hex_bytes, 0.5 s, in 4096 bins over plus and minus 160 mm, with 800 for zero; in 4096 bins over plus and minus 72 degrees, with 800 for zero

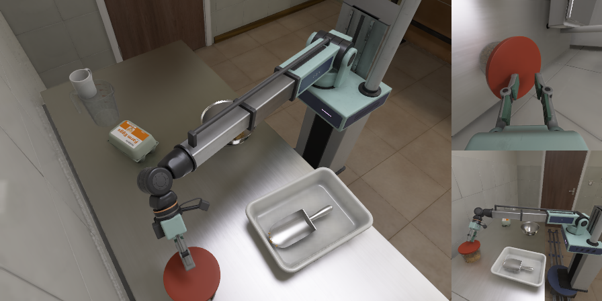R -104 818 270, 33 71 -62, 30 -70 -65, 30. Base. Camera 990, 0 79 61, 100 0 0

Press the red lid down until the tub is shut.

7FD86883A85D7F1800AF3800800800
